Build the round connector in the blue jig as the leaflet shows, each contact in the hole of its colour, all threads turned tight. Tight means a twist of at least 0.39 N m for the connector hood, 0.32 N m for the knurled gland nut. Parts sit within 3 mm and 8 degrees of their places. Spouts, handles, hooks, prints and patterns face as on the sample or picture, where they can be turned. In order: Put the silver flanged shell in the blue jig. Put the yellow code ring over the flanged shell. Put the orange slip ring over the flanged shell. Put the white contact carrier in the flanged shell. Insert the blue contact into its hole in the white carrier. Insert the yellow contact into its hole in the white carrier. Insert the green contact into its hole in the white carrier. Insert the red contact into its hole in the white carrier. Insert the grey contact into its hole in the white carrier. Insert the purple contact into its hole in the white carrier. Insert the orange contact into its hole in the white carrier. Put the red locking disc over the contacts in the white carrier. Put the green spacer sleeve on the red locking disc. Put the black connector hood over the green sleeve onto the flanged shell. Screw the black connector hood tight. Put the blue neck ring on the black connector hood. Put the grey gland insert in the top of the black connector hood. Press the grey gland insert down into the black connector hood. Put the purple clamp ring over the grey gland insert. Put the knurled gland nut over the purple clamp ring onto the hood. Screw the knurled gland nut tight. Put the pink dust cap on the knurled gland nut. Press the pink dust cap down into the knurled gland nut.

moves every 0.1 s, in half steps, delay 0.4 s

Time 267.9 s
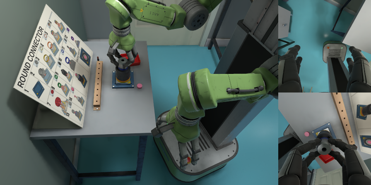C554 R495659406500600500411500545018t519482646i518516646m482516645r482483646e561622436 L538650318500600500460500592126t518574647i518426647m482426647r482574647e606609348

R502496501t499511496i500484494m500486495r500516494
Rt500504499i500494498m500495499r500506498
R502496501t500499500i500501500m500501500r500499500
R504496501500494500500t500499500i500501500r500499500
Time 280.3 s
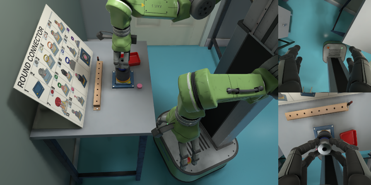C554 R495659406500600500517500599023t519480647i518520646m482519646r482481646e564611437 L538650318500600500460500592126t518574647i518426647m482426647r482574647e606609348

R502500501500612500500
R502500501500612500500
R502500501500612500500
R501500503500612500500e500504500
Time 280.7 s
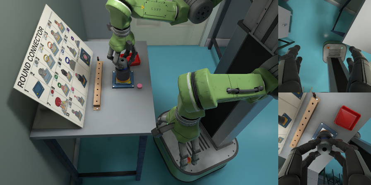C554 R495660406500600500585500553019t519483646i518518646m482517645r482484645e563616437 L538650318500600500460500592126t518574647i518426647m482426647r482574647e606609348

R503500503500612500500
R504500501500612500500e500500500
R502500501500612500500e500500500
R501500503500612500500e498500499
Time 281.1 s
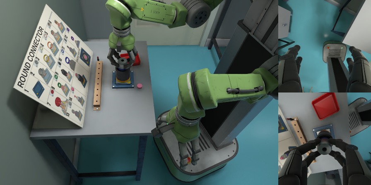C554 R495660406500600500596500472019t519483646i518518646m482516645r482484645e562620436 L538650318500600500460500592126t518574647i518426647m482426647r482574647e606609348

R502500501500614500500e500500500
R502500501500612500500e498500499
R502500501500612500500e500500500
R502500501500612500500
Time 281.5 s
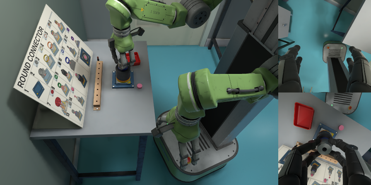C554 R495660406500600500544500410019t519483646i518518646m482516645r482484645e562620436 L538650318500600500460500592126t518574647i518426647m482426647r482574647e606609348

R502500501499612502500e500504500
R502502501499612502500e502498501
R504502501500606500500
R504500501500582500500
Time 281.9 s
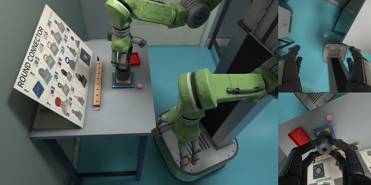C554 R495660406500600500462500408019t519483646i518518646m482516645r482484645e562620436 L538650318500600500460500592126t518574647i518426647m482426647r482574647e606609348

R502500501500552500500
R502502501500526500500
Rt499514494i501480491m501481492r501520491
Ri501480491m501481492r501520491
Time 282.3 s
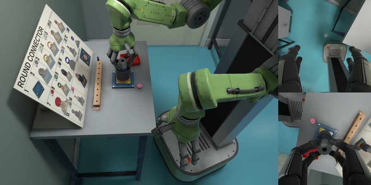C554 R495660406500600500406500465019t519483646i518518646m482517645r482484645e562621436 L538650318500600500460500592126t518574647i518426647m482426647r482574647e606609348

R502500501i501480492m501481492r501520492
R502500501500506500500i501480492m501481492r501520492
R502500501500548500500i501480492m501481492r501520492e500500500
R502500501500592500500i502480492m502481492r502520492
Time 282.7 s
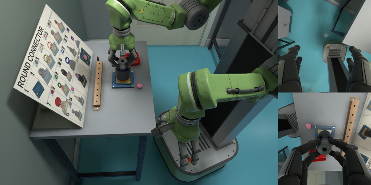C554 R495660406500600500401500489019t519483645i518518646m482517645r482484645e561622436 L538650318500600500460500592126t518574647i518426647m482426647r482574647e606609348

R502502501500604500500i502480492m502481492r502520492
R502502501500590500500i502480492m502481492r502520492
R502502501500554500500i502480492m502480492r502520492
R502502501500522500500i502480492m502480492r502519492
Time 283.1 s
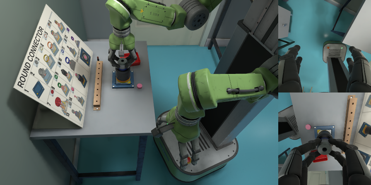C554 R495660406500600500400500504019t519483645i518518645m482517645r482484645e561622436 L538650318500600500460500592126t518574647i518426647m482426647r482574647e606609348

Ri502480492m502480492r502519492
Ri502480492m502480492r502519492
Rt499511496i501485494m501484494r501515494
R502498501t500504499i500495499m500495499r500505499
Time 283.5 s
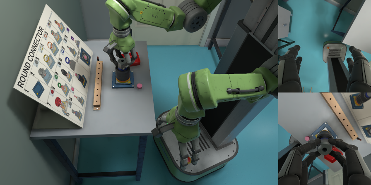C554 R495660406500600500420500560019t519482646i518518645m482517645r482484645e560624435 L538650318500600500460500592126t518574647i518426647m482426647r482574647e606609348

R502494501t500499500i500501500m500501500r500499500
R501494503500500500500t500499500i500501500m500501500r500499500
R501496503499496502500t500498500i500501500m500501500r500498500
R502496501499480502500t500498499i500501499m500502499r500498499
R502496501500456500500t500497499i500502499m500503499r500497499
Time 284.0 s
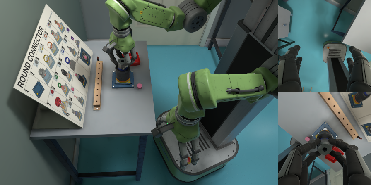C554 R495660406500600500421500561021t519482646i518518646m482518646r482484646e560624435 L538650318500600500460500592126t518574647i518426647m482426647r482574647e606609348

R502498501500426500500i500502499
R502500501500402500500t500499500m500502500
R502500501500390500500m500501501r500498501
R502498501500388500500t500500501i500501501m500501501r500498501
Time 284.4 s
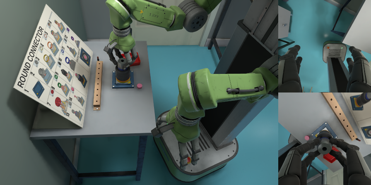C554 R495659406500600500415500552027t519479646i518521646m482520646r482481646e561624436 L538650318500600500460500592126t518574647i518426647m482426647r482574647e606609348

R502498501500388500500t500499501m500501501r500497501
R502500501500388500500i500501501m500501501
R502500501500388500500m500501500
R502498501500388500500t500499500i500501500m500501500
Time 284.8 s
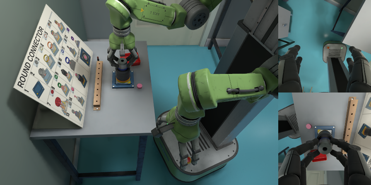C554 R495659406500600500402500482030t519477645i518523645m482523646r482478646e561621436 L538650318500600500460500592126t518574647i518426647m482426647r482574647e606609348

R502498501500386500500r500499500
R502498501500386500500
R501500503500388500500
R502500501500388500500
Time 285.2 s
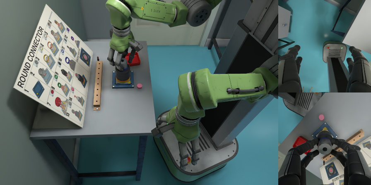C554 R495659406500600500448500415032t519476646i518524646m482524646r482476646e562618436 L538650318500600500460500592126t518574647i518426647m482426647r482574647e606609348

R502498501500388500500
R502498501499388502500
R502498501499386502500
R502500501502388501500
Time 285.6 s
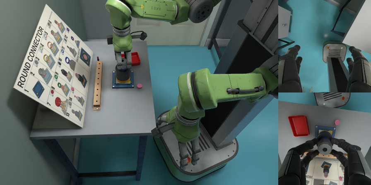C554 R495659406500600500529500404033t519475646i518525646m482524646r482476646e563614437 L538650318500600500460500592126t518574647i518426647m482426647r482574647e606609348

R502500501502388501500
R502500501500386500500
R502498501500388500500
R501498503500388500500e500496500
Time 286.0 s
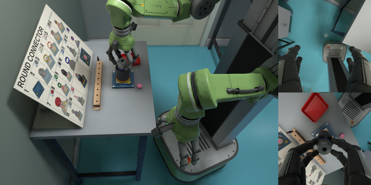C554 R495659406500600500591500458033t519475646i518525646m482524646r482475646e564611437 L538650318500600500460500592126t518574647i518426647m482426647r482574647e606609348

R502498501500388500500e500502500
R502500501500388500500e500502500
R502498501500388500500e500502500
R502500501500388500500
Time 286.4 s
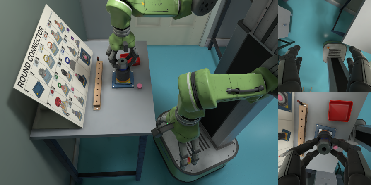C554 R495659406500600500592500540033t519475646i518525646m482524646r482475646e564607437 L538650318500600500460500592126t518574647i518426647m482426647r482574647e606609348

R502498501500386500500e500502500 Le500498500
R502498501500392500500
R500498500500418500500
R502500501500448500500
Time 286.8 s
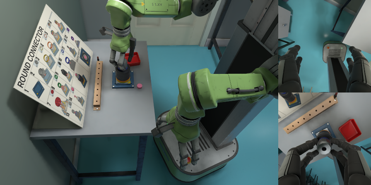C554 R495659406500600500531500595033t519475646i518525646m482524646r482475646e564607437 L538650318500600500460500592126t518574647i518426647m482426647r482574647e606609348

R502500501500476500500
hold
hold
Rt500502500i500498500m500498500r500502500
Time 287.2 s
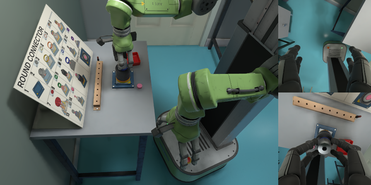C554 R495659406500600500464499593033t519475646i518525646m482524646r482475646e564606437 L538650318500600500460500592126t518574647i518426647m482426647r482574647e606609348

R502500501500506500500t500504500i500496500m500496500r500504500
R502502501500516500500m500496500r500504500
R502500501500526500500t500504500i500496500m500496500r500504500
R501500503499542502500t500504500i500496500m500496500r500504500
R501500503499562502500t500499500i500501500m500496500r500504500
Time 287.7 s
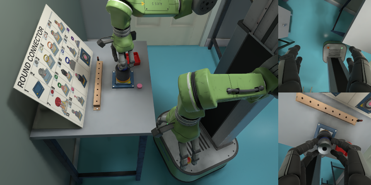C554 R495659406500600501458500591033t519476646i518525646m482524646r482476646e564606437 L538650318500600500460500592126t518574647i518426647m482426647r482574647e606609348

R502500501498586499500m500499500r500499500
R502502501498602499500t500506498i500492498m500493498r500507498
R500502500500586500500t500513496i500482494m500484494r500516494
R502500501500558500500t500518493i500476490m500478490r500523490
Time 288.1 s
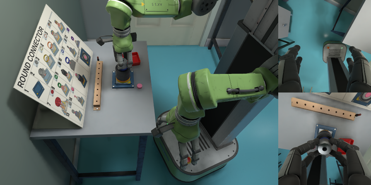C554 R495660406500600500477499597025t519479647i518521646m482520646r482480646e565607437 L538650318500600500460500592126t518574647i518426647m482426647r482574647e606609348

R501498503500528500500t499513496i500483494m500483493r500518493
R501498503500510500500t499514495i500482493m500481492r500518492
Rt499514494i500482492m500481491r500519491
hold
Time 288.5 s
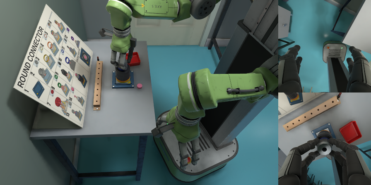C554 R495660406500600500540500591021t519481646i518518646m482516646r482483646e564611437 L538650318500600500460500592126t518574647i518426647m482426647r482574647e606609348

R502498501500510500500
R502498501500552500500
R501498503500596500500
R501500503500618500500
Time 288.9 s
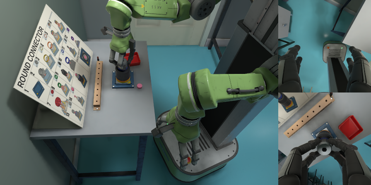C554 R495660406500600500551500586019t519482646i518517645m482516645r482484645e564611437 L538650318500600500460500592126t518574647i518426647m482426647r482574647e606609348

R501500503500614500500
R501500503500576500500
hold
hold
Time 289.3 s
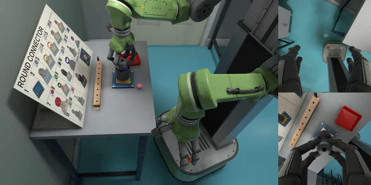C554 R495660406500600500583500556020t519481646i518517645m482516645r482484645e564613437 L538650318500600500460500592126t518574647i518426647m482426647r482574647e606609348

hold
R501498503500500500500t500508498i500491497m500489497r500510497
R501496503500488500500t500501500i500499500m500499500r500501500
R501496503502492501500t500499500i500501500m500501500r500499500
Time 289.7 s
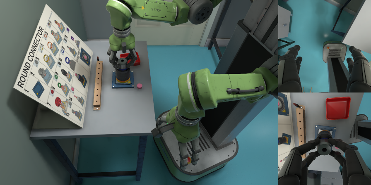C554 R495660406500600500598501520019t518481646i518517645m482517645r482484645e563616437 L538650318500600500460500592126t518574647i518426647m482426647r482574647e606609348

Rt500498500i500501500m500502500r500499500
R502496501500504500500t500498500i500502500m500502500r500498500
R502490501500504500500t500497500i500502500m500502500r500498500
R502478501500516500500t500497499i500503499m500503499r500497499
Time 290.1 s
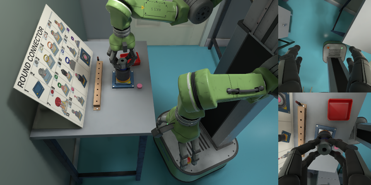C554 R495660406500600500596500528021t519481646i518518646m482517646r482483646e563615437 L538650318500600500460500592126t518574647i518426647m482426647r482574647e606609348

R502466501500530500500
R507458498500544500500t500500499m500502500
R516456495500552500500t500500501i500502500m500502500r500498500e504476501
R538474487500556500500t500499501i500502501m500503501r500497501e523476507 Le500498500
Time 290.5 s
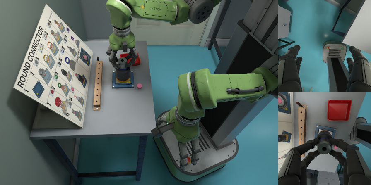C554 R495659406500600500597500525027t519478646i518521646m482520646r482479646e563615437 L538650318500600500460500592126t518574647i518426647m482426647r482574647e606609348

R559502479500556500500i500502501e539490515 Le500502500
R573532475498556499500i500502501r500498501e546516521
R576552472498558499500
R564572477501558498500
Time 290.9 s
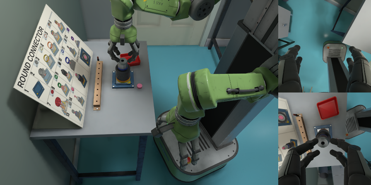C554 R497650405499600500600501491030t519476646i518523645m482522645r482478645e563611437 L538650318500600500460500592126t518574647i518426647m482426647r482574647e606608348

R545584483500558500500
R526582492498558499500
R511572497498556499500
R502552501498548499500
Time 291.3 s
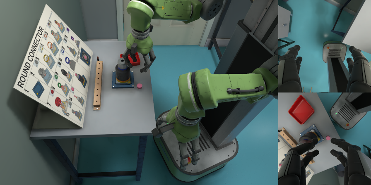C554 R512658399499600500587501450033t519475646i518524646m482524646r482475646e573614441 L538650318500600500460500592126t518574647i518426647m482426647r482574647e606609348

R502534501498536499500
R502516501500520500500
R502504501
R501500503499502502500
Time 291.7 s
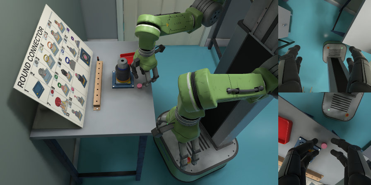C554 R517675397500600501559501420033t519475646i518525646m482524646r482475646e577624444 L538650318500600500460500592126t518574647i518426647m482426647r482574647e606609348

hold
R502500501
hold
hold
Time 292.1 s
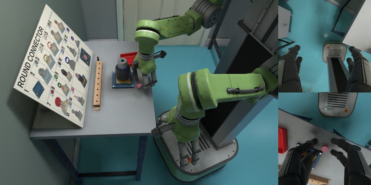C554 R517679397500600500548500412033t519475646i518525646m482524646r482475646e577626444 L538650318500600500460500592126t518574647i518426647m482426647r482574647e606609348

hold
R502508501t500501500i500498500m500498500r500502500
R503516499t500506499i500491498m500491498r500509498
R501518498t500502500i500498500m500498500r500503500
R501516498t500499501i500501501m500501501r500499501
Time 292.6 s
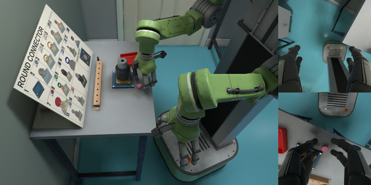C554 R517679397500600500548500412033t519475646i518525646m482524646r482475646e577626445 L538650318500600500460500592126t518574647i518426647m482426647r482574647e606609348

R502510501r500496501
hold
Ri500501500
R502500501m500501500
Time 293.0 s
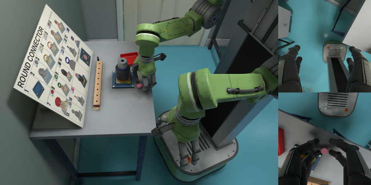C554 R517682397500600500548500412025t519479646i518520645m482520645r482480646e577627445 L538650318500600500460500592126t518574647i518426647m482426647r482574647e606609348

Rt500500499
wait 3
Rt500502500i500497500m500497500r500503500
Rt500508500i500495500m500495500r500505500
Rt500509500m500495500
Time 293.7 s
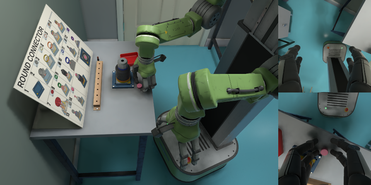C554 R517683397500600500548500412031t519476646i518523647m482524647r482477647e577627445 L538650318500600500460500592126t518574647i518426647m482426647r482574647e606609348

Rt500504500i500495500m500495500r500505500
Rt500503500i500495500m500495500r500505500
Rt500501500i500498499m500498499r500502499
Rt500505498i500494497m500493497r500507497
Rt500508497i500489496m500487495r500513495
Rt500510496i500487494m500483493r500516493
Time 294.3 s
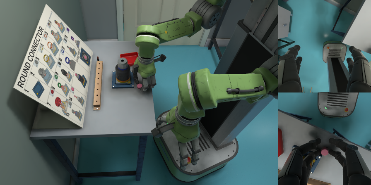C554 R517683397500600500548500412019t519484646i518519647m482519647r482481647e577627445 L538650318500600500460500592126t518574647i518426647m482426647r482574647e606609348

Rt500507497i500490496r500516494
Rt500503499
Rt500499501i500500501m500488496r500511497
Rt500494502i500508503m500496499r500503499
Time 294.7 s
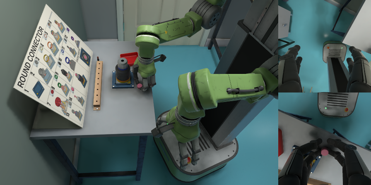C554 R517683397500600500548500412008t519488645i518512644m482518646r482483646e577627445 L538650318500600500460500592126t518574647i518426647m482426647r482574647e606609348

Ri500508503
Rt500499500i500501500m500491497r500509497
Rt500506498i500492497m500484494r500516494
Ri500490496
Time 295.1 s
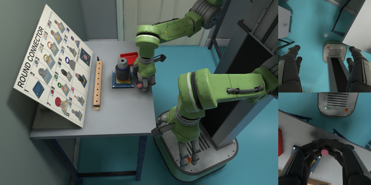C554 R517683397500600500548500412000t519492643i518506642m482517646r482483646e577627445 L538650318500600500460500592126t518574647i518426647m482426647r482574647e606609348

Rr500516494
R501496503
R501482503t500496501i500506502m500494498r500506498
R500464500t500494502i500508503m500497499r500503499
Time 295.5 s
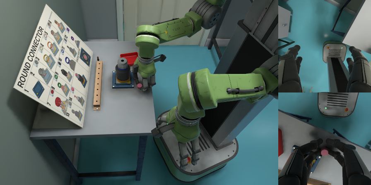C554 R517683397500600500548500412003t519490644i518509643m482517646r482483646e577627445 L538650318500600500460500592126t518574647i518426647m482426647r482574647e606609348

R497438501
R494416504t500501500i500499500m500490497r500510497
R484404512501502498500t500507497i500490496m500484494r500516494
R470404520r500516494
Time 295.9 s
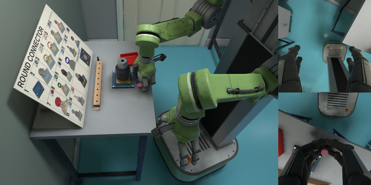C554 R517682397500600500548500412000t519492644i518506642m482517646r482483646e577627445 L538650318500600500460500592126t518574647i518426647m482426647r482574647e606609348

R453410529i500493497
R445420535
R445436533500502500500t500496502i500506502m500494498r500506498
R453454529t500494502i500508503m500497499r500503499
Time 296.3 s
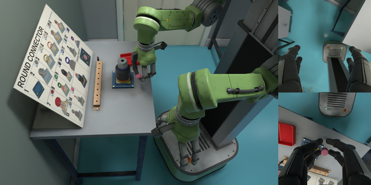C554 R515665398500600500548500412003t519490644i518509644m482517646r482483646e575622443 L538650318500600500460500592126t518574647i518426647m482426647r482574647e606609348

R468486521
R483514513t500501500i500499500m500490497r500510497e497486501 Le500502500
R494528506t500507497i500491496m500484494r500516494
R499528502i500490496r500516494
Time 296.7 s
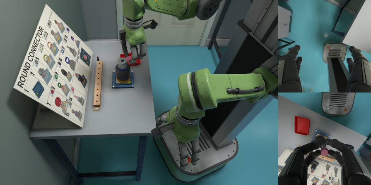C554 R504648405500600500547499412000t519492643i518506642m482517646r482483646e568611439 L538650318500600500460500592126t518574647i518426647m482426647r482574647e606609348

R502518501
hold
R502500501t500496502i500506502m500494498r500506498
R502500501500502500500t500494503i500508503m500497499r500503499
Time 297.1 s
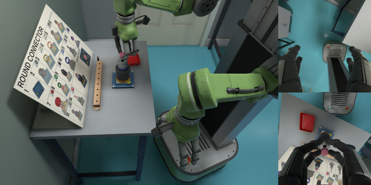C554 R499649408501600500547500412003t519490644i518509644m482517646r482483646e566608438 L538650318500600500460500592126t518574647i518426647m482426647r482574647e606609348

hold
Rt500501500i500499500m500491497r500510497
Rt500507497i500491496m500484494r500516494
Ri500490496
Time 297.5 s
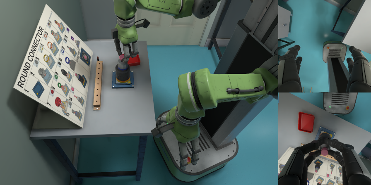C554 R499652408500600500547500412000t519492643i518506642m482517646r482483646e566610438 L538650318500600500460500592126t518574647i518426647m482426647r482574647e606609348

hold
R502500501t500503498i500495498m500483493r500517493
R504502501t500497501i500504501m500492497r500507497
R504506501t500494502i500508503m500497499r500503499
